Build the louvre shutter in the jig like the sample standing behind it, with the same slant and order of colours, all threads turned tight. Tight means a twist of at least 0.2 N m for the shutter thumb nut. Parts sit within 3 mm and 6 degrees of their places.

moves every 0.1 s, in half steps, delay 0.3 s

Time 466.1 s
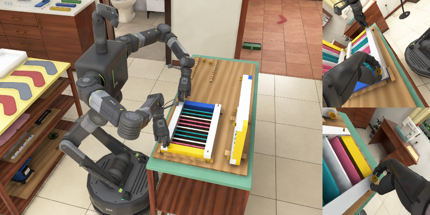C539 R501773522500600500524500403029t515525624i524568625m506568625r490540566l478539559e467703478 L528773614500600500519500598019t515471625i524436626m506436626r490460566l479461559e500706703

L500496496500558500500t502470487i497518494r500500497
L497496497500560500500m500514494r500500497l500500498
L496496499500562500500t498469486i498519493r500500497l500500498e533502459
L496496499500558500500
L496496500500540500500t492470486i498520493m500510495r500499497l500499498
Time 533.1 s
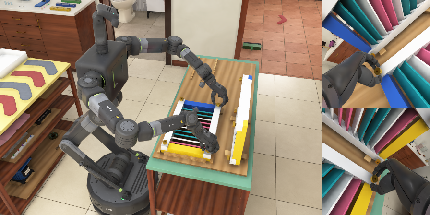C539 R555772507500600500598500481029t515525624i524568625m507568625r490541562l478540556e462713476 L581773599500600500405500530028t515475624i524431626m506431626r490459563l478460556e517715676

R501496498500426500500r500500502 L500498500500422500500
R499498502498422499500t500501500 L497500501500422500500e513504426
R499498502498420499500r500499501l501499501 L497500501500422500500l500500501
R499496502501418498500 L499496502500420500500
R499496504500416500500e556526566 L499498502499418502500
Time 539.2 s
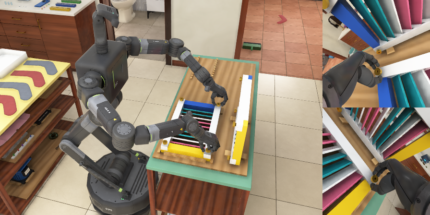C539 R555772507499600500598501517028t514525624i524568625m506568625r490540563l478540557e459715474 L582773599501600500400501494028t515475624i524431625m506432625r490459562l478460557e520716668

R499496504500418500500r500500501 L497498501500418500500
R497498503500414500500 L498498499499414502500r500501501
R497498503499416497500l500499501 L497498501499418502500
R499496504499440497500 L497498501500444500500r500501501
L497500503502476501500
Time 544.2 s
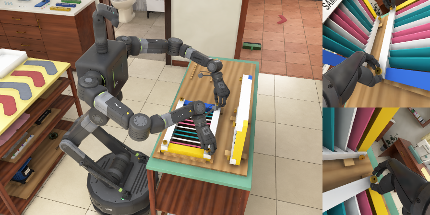C539 R555772507500600499551499414027t514526624i524568626m507568625r490543556l478542550e473718489 L582773600501600501458499591025t516473624i524432625m506433625r490457556l478458551e517716675

R496496500501416498500i499500500r500500503l501499506e459488461 L499498497500416500500t499501500r500503504l501502505
R498498499500412500500r500500502l500499504e467478468 L501498498498410499500r500502504l500501504
R498498499502410501500r500500502l501499504 L500498500498408499500
R498498499502414501500r500500502l500500502 L500496500501412498500l500500502
R498496499501420498500r500500502 L498498499502418501500r500500502
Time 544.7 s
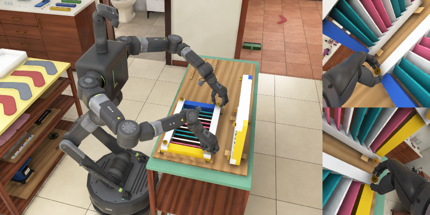C539 R555772507500600500594500467029t515525624i524569626m507569625r490541561l478540555e462715477 L581773599500600500410500544027t516474624i524432625m506431625r490459561l478460555e518713676

R500496500501422498500r500500502l500500501 L498498499500420500500r500499501
R500498500500422500500 L497498501500420500500r500499501
R499498502500420500500r500499501 L497498501500420500500r500499501
R499498504500416500500r500499501 L499498502499418502500
R497498501501414498500 L499500502499416502500e504502410
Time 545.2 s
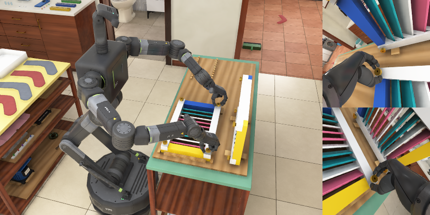C539 R555772507500600500593500537029t515525624i523569626m507569625r490541565l478539559e459714475 L582773599501600500404500472028t515474624i523432625m506431625r490461565l478461559e521716663

R497498503501412498500 L497498501502414501500
R497496503499430497500 L497498501502432501500
R498496506498462499500 L496498500500464500500
L497498503
hold
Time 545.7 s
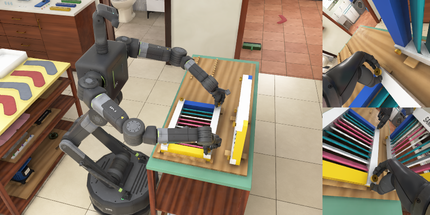C539 R555773507500600501546500589029t515525624i523569626m507569625r490540566l478539560e471718486 L582773599500600500445500416028t515474624i523432625m506431625r490460566l478461559e522718643

hold
hold
R498498499500500500500
hold
L498498499
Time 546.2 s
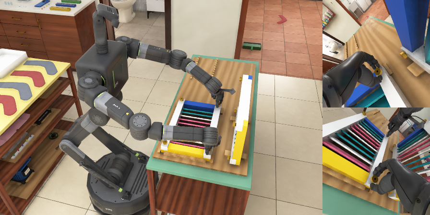C539 R555772507500600500531500595029t515525624i523569626m507569625r490540566l478539560e475717491 L581773599500600500459500409028t515474624i523432625m506431625r490460566l478461559e522718638

hold
hold
hold
R497496501500506500500t500503500i500497500m500498500 L499498502500506500500t500498500i500503500m500503500
R497496503500512500500t500505500i500495500m500496500 L499498502500512500500t500496500i500505500m501505500
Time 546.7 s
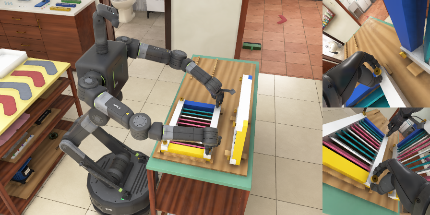C539 R556772507500600500531500595029t515525624i523569626m507569625r490540566l478539560e475717491 L582773599500600500459500409028t515474624i523432625m506431625r490460566l478461559e522718637

R497498503500514500500t500505500i500495500m500496500 L497496503500514500500i500505500
R497498501500520500500t500504500i500495500m500496500 L497496503500520500500t500496500i500504500m500502500
R498498499500548500500t500504499i500497499m500499500 L497498501500548500500t500497499i500503499m500503499
R498498499500578500500t501515496i499493498m499495498r500501498l500501498 L497498501500576500500t501486496i499508497m499508497r500500498l501500498e503494578
R497498501501590498500t503523492i498489496m499491496r500500497l501500497 L497498503500590500500t501477492i498511496m499512495r500500497
R497498501501586498500t503519493r500500497l501501497e455478455 L497498503500586500500t501477492i498511496l501500497
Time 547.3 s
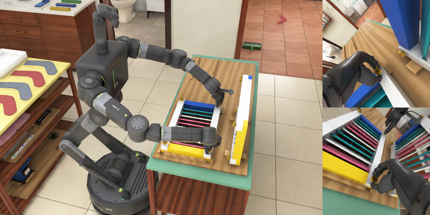C539 R556772507500600500540500592021t515529625i524565626m507565625r490540566l478539560e473718488 L582773599500600500450500413021t516472624i524436626m507435626r490460566l478461559e522718641

R499496502501582498500i498488496m500491497r500500497l501501497 L499498502500582500500i498512496m500511495r500500497
R499496502500580500500t502517494m500492497r500500497e483482483 L499496502500578500500t500479493r500500497l501500498
R499498502502580501500r500500497l500500498 L499496502498578499500t499480493i499511497m500510496l500500498
R499498502502580501500i498489497r500500497l500500498 L499496502498580499500t499481493r499500497l500500498e487488562
R500496500500584500500 L499496502498584499500t499482494i499510497m500509497l500500498
